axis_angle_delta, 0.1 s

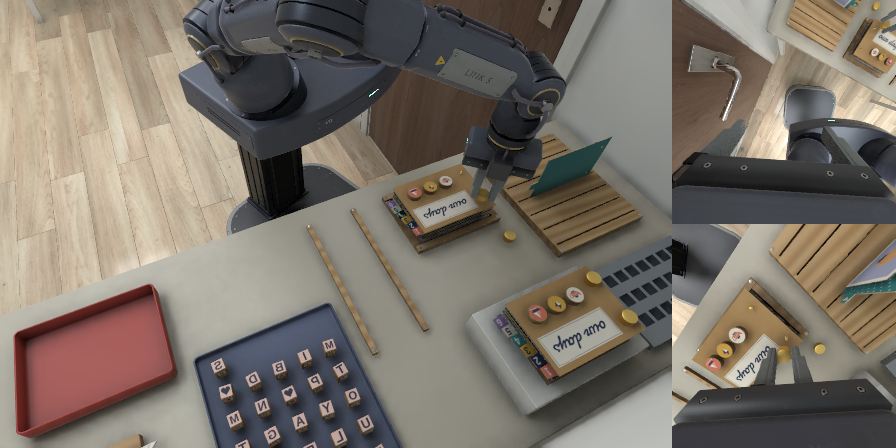R 514 -24 78, 0 -1 -100, 89 46 -1, 20. L 272 270 355, 0 0 -100, 0 -100 0, 110. Base. Camera 677 -570 668, -41 42 -81, 71 70 1

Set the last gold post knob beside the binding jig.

right position: 2.1 -1.2 0.0; rotation: 0.00 -0.01 -1.00 26.3; gripper: 1.2
left position: 0.0 0.0 0.0; rotation: 0.41 -0.91 -0.03 0.1
base: 0.0 0.0 0.0
